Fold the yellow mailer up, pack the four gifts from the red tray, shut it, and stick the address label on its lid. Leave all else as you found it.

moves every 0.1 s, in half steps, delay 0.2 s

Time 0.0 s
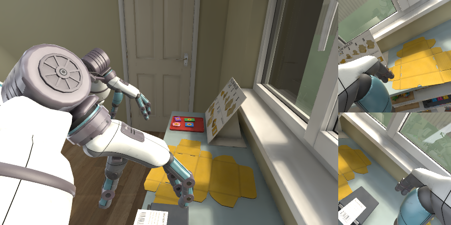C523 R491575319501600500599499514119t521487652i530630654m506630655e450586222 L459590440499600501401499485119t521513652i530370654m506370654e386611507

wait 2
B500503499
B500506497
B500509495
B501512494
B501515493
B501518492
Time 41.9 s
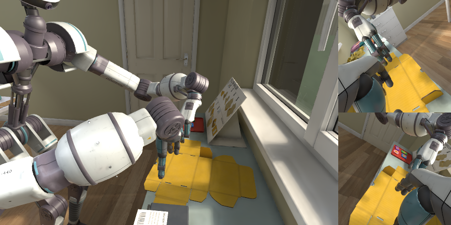C523 R501610395500600500526500597119t522486652i530630654m506630655e400583323 L517616444500600500527500596037t523481642i523402644m508446593e461593550

hold
hold
L500500500
Lt500502501i500496500m500500501
Lt501517506i500479500m499493517
Lt501539504i503459496m497462542
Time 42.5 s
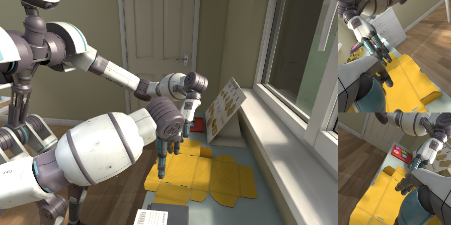C523 R501611395500600500526500597119t522486652i530630654m506630655e400583323 L516615444500600500527500596037t523481642i523402644m508446593e461593551

Lt500550494i506457493m497422542
Lt498544484i507461487m499411520
Lt498526484i505476489m500436500
hold
Lt499504495m500485494
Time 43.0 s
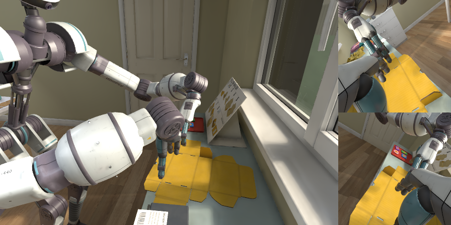C523 R501611395500600500526500597119t522486652i530630654m506630655e400583323 L516615444500600500527500596119t523538637i529349635m506363639e461593551

Lm500491496
Rm500498500
Ri497500500m500477497
Ri494500499m501441479
Ri493500499m502434455
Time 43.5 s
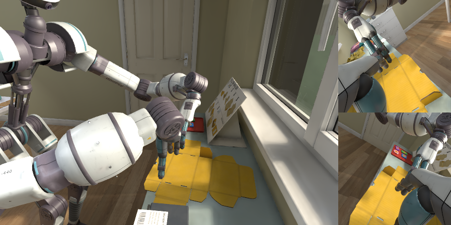C523 R501611395500600500526500597119t522486652i530630654m506629655e400583323 L516615444500600500527500596119t521544630i530341630m506340631e461593551

Ri495501499m502451448
Rm502481463
Rm501495484
Rm500499492
Rm500500495
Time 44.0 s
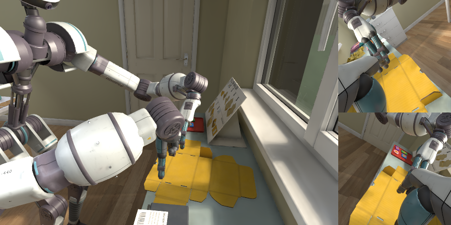C523 R501611395500600500526500597084t522486652i522627654m508555599e400583323 L516615444500600500527500596119t521544630i530341630m506340631e461593551

R496500499503500500500t499507502i499498501 L501502496t500498501i500501501m500501501
R476508491510502498500t499510502i499495501 L506508477t501495504i500504505m500505505
R453516482521504494500t500513501i500491501 L513516453500498500500t501493508i500508508m500508508
R438524472528506492500t500512500i500490500 L509536458t501490510i500510510m500511510
R438528472528506492500t500510500i500490500 L502556478t500488509i500511509m500511509
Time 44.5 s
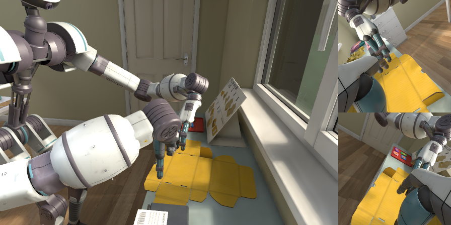C523 R498611395501600504527496596074t521494654i521623655m508555593e398584322 L517617442500600499527501596119t521541632i530343633m506342634e461593549

R457558483519504495500t500509500i500490500 L500572500t500489507i500511509m500511509
R481588498t500509499i500490500 L502572504500500500500i500512508m500511508
R497576503t500509495i500489494 L503564503t500496503i500512508m500511508
R503536500t501510489i501490489 L501550498t500497502i500512507m500512507
Rt501508499i500494501m500500499 L498540499t500498501i500511505m500511504
